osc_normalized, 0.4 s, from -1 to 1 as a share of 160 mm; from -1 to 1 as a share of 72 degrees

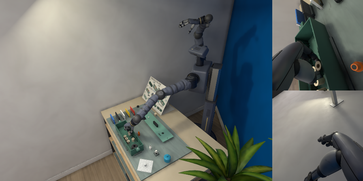R 221 9 826, 68 7 -73, 59 54 60, 96, tips 15 -12 123, 21 106 124, 4 106 125, -13 107 122, -28 104 102. L 465 778 65, 3 32 -95, -94 34 8, 9, tips 15 -30 124, 15 -64 125, 6 -45 63, -11 -42 56, -22 -42 51. Base. Camera -243 1629 1219, 47 -70 -53, -86 -51 -10

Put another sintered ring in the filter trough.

[0.000, 0.000, 0.000, 0.000, 0.000, 0.000, -1.00, 0.000, 0.000, 0.000, 0.000, 0.000, 0.000, 0.000, 0.000, 0.000, 0.000, 0.000, 0.000, 0.000, 0.000, 0.000, 0.002, -0.003, -0.051, 0.000, 0.000, 0.000, 1.00, 0.000, 0.000, 0.000, 0.000, 0.000, 0.000, 0.000, 0.000, 0.000, 0.000, 0.000, 0.000, 0.000, 0.000, 0.000, 0.000, 0.000, 0.000]
